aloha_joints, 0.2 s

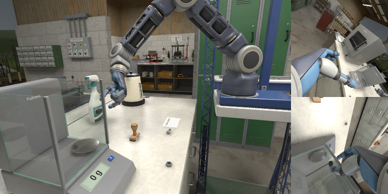R joints 62 42 -7 95 64 57 135, 548 -605 220, 76 -43 -49, 14 84 -52, 17, tips 12 19 104, 13 60 106, 5 37 62, -9 34 56. L joints 9 23 -10 132 -77 -75 128, 634 56 359, 1 -100 -5, -96 -3 28, 81, tips 13 10 103, 18 -89 104, 3 -89 105, -11 -90 102. Torso joints 660. Camera 1052 -281 396, -91 -32 -27, -32 95 -3
[0.161, 0.393, -0.180, 2.307, -1.347, -1.303, 2.231, 1.00, 0.013, 0.010, 0.103, 0.018, -0.089, 0.104, 0.003, -0.089, 0.105, -0.011, -0.090, 0.102, 1.089, 0.731, -0.123, 1.658, 1.122, 0.992, 2.357, 0.21, 0.012, 0.019, 0.104, 0.013, 0.060, 0.106, 0.005, 0.037, 0.062, -0.009, 0.034, 0.056, 0.660]

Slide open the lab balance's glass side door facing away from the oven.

[0.161, 0.393, -0.180, 2.307, -1.347, -1.303, 2.232, 1.00, 0.013, 0.010, 0.103, 0.018, -0.089, 0.104, 0.003, -0.089, 0.105, -0.011, -0.090, 0.102, 1.080, 0.751, -0.122, 1.631, 1.124, 0.988, 2.371, 0.20, 0.012, 0.020, 0.104, 0.013, 0.059, 0.106, 0.005, 0.037, 0.063, -0.009, 0.034, 0.055, 0.660]
